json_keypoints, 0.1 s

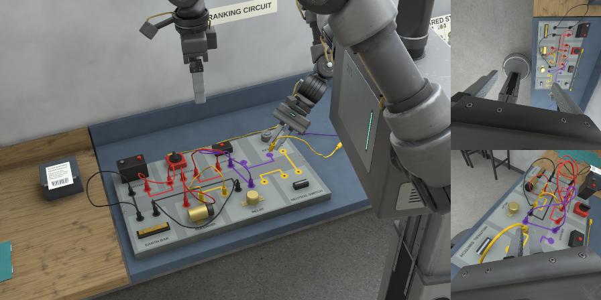R 228 -385 153, 65 42 -63, 71 -62 33, 13. L 450 -79 590, 0 0 -100, 0 -100 0, 110. Base. Camera 470 828 1135, -6 -78 -63, -99 12 -5
{"right": {"points": [149.9, -435.1, 228.8, 216.7, -375.2, 147.5, 240.0, -395.4, 158.3]}, "left": {"points": [450.5, -79.9, 709.8, 450.5, -144.4, 589.6, 450.0, -14.4, 590.1]}, "base": [0.0, 0.0, 0.000]}

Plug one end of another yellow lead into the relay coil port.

{"right": {"points": [173.1, -402.2, 221.0, 241.4, -355.8, 133.3, 252.8, -372.0, 135.9]}, "left": {"points": [450.6, -79.9, 709.8, 450.5, -144.6, 589.6, 450.1, -14.6, 590.0]}, "base": [-0.1, 0.0, 0.000]}
